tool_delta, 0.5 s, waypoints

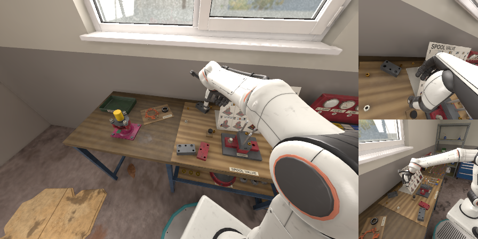R 196 474 575, -8 99 10, 76 0 64, 67, tips 21 23 176, 30 111 178, 6 111 178, -17 112 173, -39 114 155. Base. Camera 687, 0 73 69, 100 0 0

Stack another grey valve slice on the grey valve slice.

R588544558499493500501t500499500i500500500m500500500r500500500 B500500500
